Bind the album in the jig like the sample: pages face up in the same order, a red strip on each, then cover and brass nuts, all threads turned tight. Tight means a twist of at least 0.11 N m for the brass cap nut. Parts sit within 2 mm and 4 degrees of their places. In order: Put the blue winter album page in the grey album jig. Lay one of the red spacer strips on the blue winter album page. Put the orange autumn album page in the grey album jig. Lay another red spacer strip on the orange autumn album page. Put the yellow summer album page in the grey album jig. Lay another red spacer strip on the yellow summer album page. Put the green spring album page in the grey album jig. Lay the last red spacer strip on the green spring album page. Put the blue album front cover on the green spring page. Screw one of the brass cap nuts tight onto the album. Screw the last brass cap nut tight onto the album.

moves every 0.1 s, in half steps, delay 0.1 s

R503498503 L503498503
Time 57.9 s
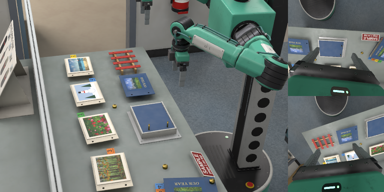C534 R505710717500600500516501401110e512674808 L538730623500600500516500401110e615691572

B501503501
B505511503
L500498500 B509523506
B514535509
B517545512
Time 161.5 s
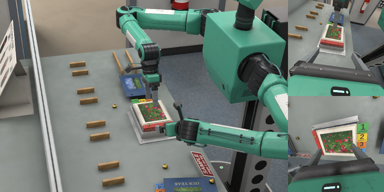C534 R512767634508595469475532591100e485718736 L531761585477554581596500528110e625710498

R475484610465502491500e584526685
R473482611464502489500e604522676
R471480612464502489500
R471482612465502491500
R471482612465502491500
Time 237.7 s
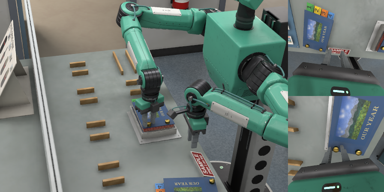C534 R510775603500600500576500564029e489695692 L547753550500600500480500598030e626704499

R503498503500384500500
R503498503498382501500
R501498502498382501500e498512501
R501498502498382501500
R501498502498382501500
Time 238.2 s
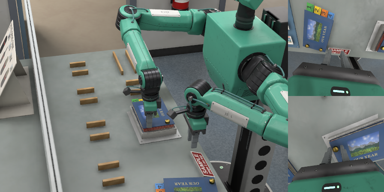C534 R510775604500600500471500596029e488700692 L547753550500600500480500598030e626704499

R501498504498384501500
R501498504498384501500
R503498501498382501500e499508498
R503498501500382500500
R501498502499382503500
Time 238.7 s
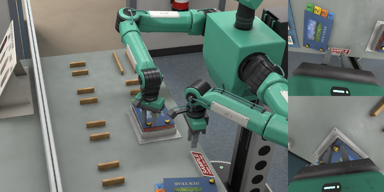C534 R510775604500600500405500530029e487702693 L547753550500600500480500598030e626704499

R501500502498382501500
R501498504498382501500
R501498504498384501500
R501498502498384501500e501506496
R501498502500382500500
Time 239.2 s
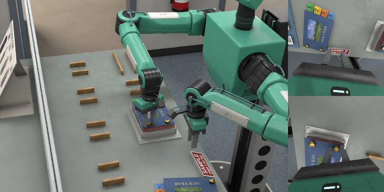C534 R510775604500600499428500431029e487705694 L547753550500600500480500598030e626704499

R503498501501382502500
R503498503498382501500
R501496504498382501500
R501498502498382501500
R503498501500384500500e502502493
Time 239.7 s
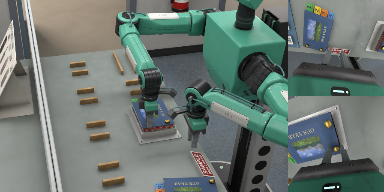C534 R510775604500600500537500407029e487707694 L547753550500600500480500598030e626704499

R501498502500384500500
R501498502498382501500
R501498504498382501500
R501498504498408501471
R501498502500454500500
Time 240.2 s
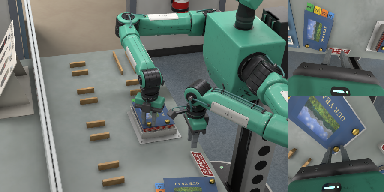C534 R510775604500600500597500476029e487708694 L547753550500600500480500598030e626704499

hold
R501498502
R501498502499526503500
R501498502501572502500
R501498502500606500500e501490497
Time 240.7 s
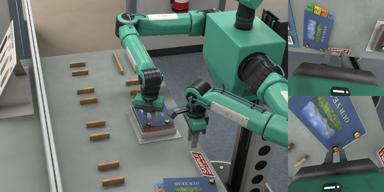C534 R510775604500600500594500465019e487708694 L547753550500600500480500598030e626704499

R501498502500616500500
R501500502500616500500
R499500503500618500500
R499500503502618499500
R499500504502618499500
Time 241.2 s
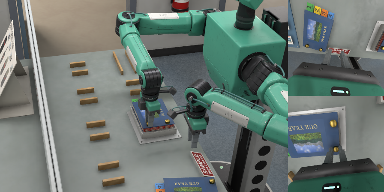C534 R511775603500600499525500403019e487707693 L547753550500600500480500598030e626704499

R499500504502618499500
R499500504500618500500
R499500504502618499500
R499500504502618499500e502488495
R500500506502618499500
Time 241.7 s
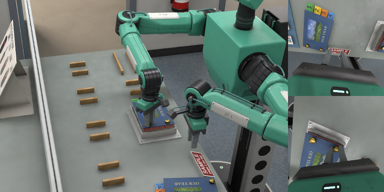C534 R510775603500600499420500440019e487705693 L547753549500600500480500598030e626704499

R500500506502618499500
R500500506502618499500
R500500506502618499500
R500500506502616499500
R502500506504616499500
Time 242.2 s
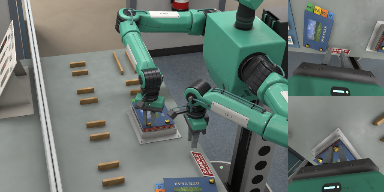C534 R510775603500600499409500542019e487702693 L547753549500600500480500598030e626704499

R502500506504618499500
R502500506502618499500
R502500506502618499500
R502500506502618499500e503484497
R502500506502618499500
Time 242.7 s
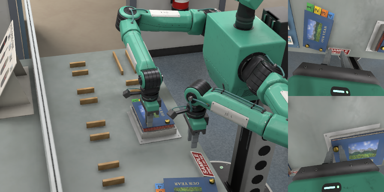C534 R510775603500600499494501600019e488699692 L547753550500600500480500598030e626704499

R502500506502618499500
R502500506502618499500
R501500504502616499500
R501500504502592499500
R501500504502546499500
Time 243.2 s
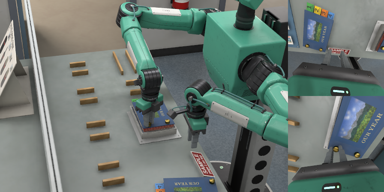C534 R510775603500600499578501563019e489696692 L547753550500600500480500598030e626704499

hold
hold
R501500504500500500510
hold
hold
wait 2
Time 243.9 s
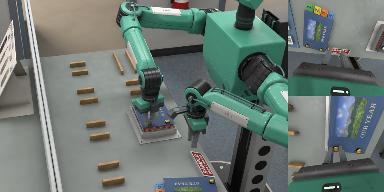C534 R510775604500600500585500553029e489695692 L547753550500600500480500598030e626704499

hold
R503498501500492500500
R503498501500452500500
R501498502500410500500
R501498502498388501500
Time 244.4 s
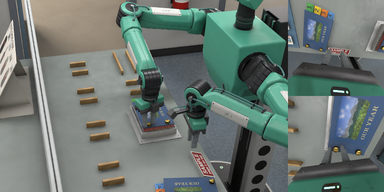C534 R510775604500600500576500565029e489696692 L547753550500600500480500598030e626704499

R501498504498382501500
R503496503498382501500
R503498501498382501500e499508498
R501498502498382501500
R501498502498382501500
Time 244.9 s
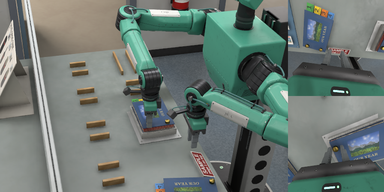C534 R510775604500600500471500596029e488700693 L547753550500600500480500598030e626704499

R501498504500382500500
R501498504499384503500
R503498501498384501500
R503498501498382501500
R501498502498382501500e501506496
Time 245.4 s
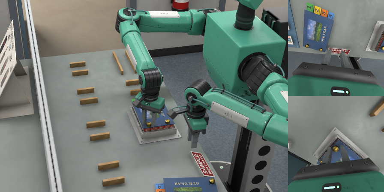C534 R510775604500600500402500520029e487704693 L547753550500600500480500598030e626704499

R501498504498382501500
R501498504500382500500
R501498502500382500500
R501498502498382501500
R501498502498384501500
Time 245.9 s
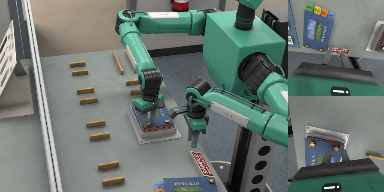C534 R510775603500600500436500423029e487706693 L547753550500600500480500598030e626704499

R501498504498384501500e500502500
R503498501498382501500
R503498501499382503500
R501498502499382503500
R501498504500382500500
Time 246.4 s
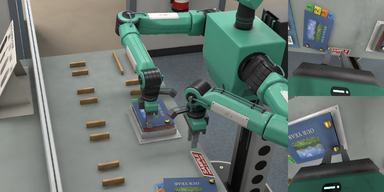C534 R510775603500600500537500407029e487707693 L547753550500600500480500598030e626704499

R501498504500382500500
R501498502498382501500
R501498502498390501471
R503498503500430500500
Re502496493
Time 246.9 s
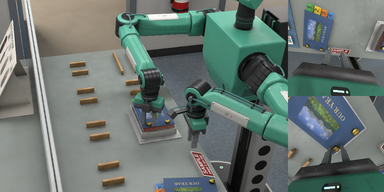C534 R510775604500600499597500476021e487709694 L547753550500600500480500598030e626704499

R501498502
R501498502501508502500
R501498502500548500500
R501498502500594500500
R501498504500616500500
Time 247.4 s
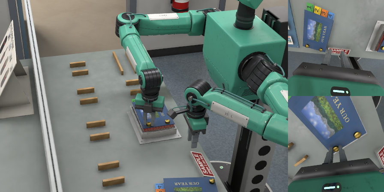C534 R510775603500600500594500465019e487708693 L547753550500600500480500598030e626703499

R501498504500620500500
R501498504502620499500
R499498504502620499500
R499498504502620499500e502490495
R499498504500620500500
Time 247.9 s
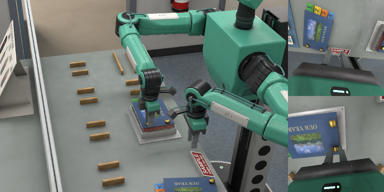C534 R510775603500600500522500403019e487707693 L547753549500600500480500598030e626703499

R499498504502620499500
R499498504502620499500
R499498504503622501500
R499498504503620501500
R500498506502620499500
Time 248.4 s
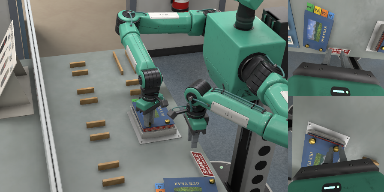C534 R510775603500600500417500445018e487705693 L547753549500600500480500598030e626704499

R500500506502620499500
R500500506502622499500
R500500506502622499500
R502500506502622499500e502488495
R501500504502622499500
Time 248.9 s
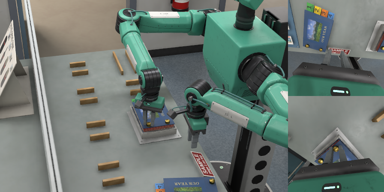C534 R510775603500600500408500539019e487703693 L547753550500600500480500598030e626704499

R499498503502622499500
R499498503500620500500
R499498504503620501500
R499498504502622499500
R499500504502622499500
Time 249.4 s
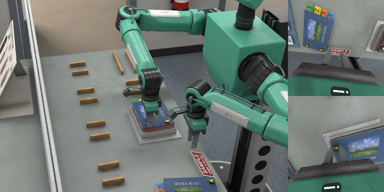C534 R510775603500600499492501600020e488700693 L547753549500600500480500598030e626704499

R502500506502616499500e504482494
R502498506502584499500
R503498503502548499500
R503498503500522500500
hold
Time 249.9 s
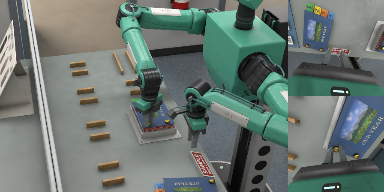C534 R510775604500600500570500571019e489696692 L547753550500600500480500598030e626704499

hold
R503498503500512500500
R503498503500520500500
R501498504500516500500
R501498504
